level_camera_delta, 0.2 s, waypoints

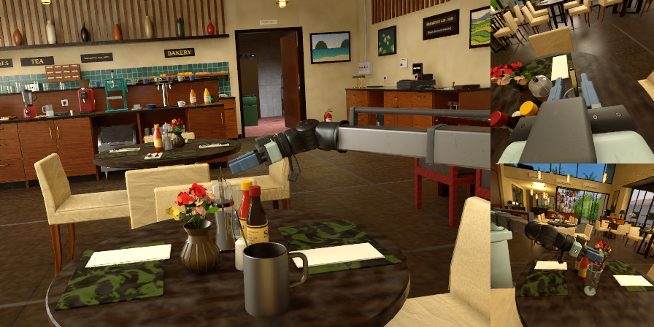R -43 222 1176, -94 32 -8, -8 0 100, 34. Camera 415, -1 18 98, 100 7 0

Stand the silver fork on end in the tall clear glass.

R514477501
